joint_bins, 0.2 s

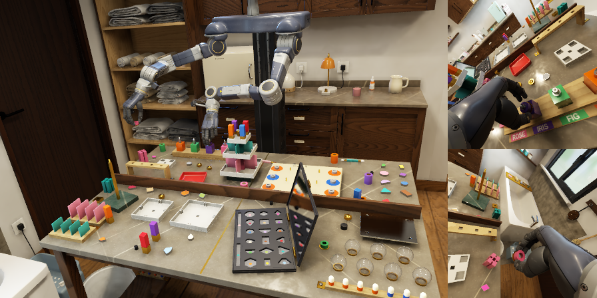R joints 51 76 -84 72 47 -62 47, 647 -356 222, 4 -2 -100, 94 -34 5, 18, tips 14 27 124, 24 59 126, 6 61 126, -10 43 56, -22 42 51. L joints -4 55 -89 77 18 -91 102, 469 -67 86, 2 1 -100, -95 -30 -2, 32, tips 15 -23 125, 24 -70 126, 7 -71 126, -9 -39 64, -22 -39 59. Torso joints 715. Base. Camera 1787 873 752, -77 -50 -40, -51 86 -9

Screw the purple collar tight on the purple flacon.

128 128 128 128 128 128 128 6 128 128 128 128 128 128 128 128 128 128 128 128 128 128 128 89 130 163 82 139 90 182 85 128 128 128 128 128 128 128 128 128 127 127 129 128 128 128 128 128 128 128
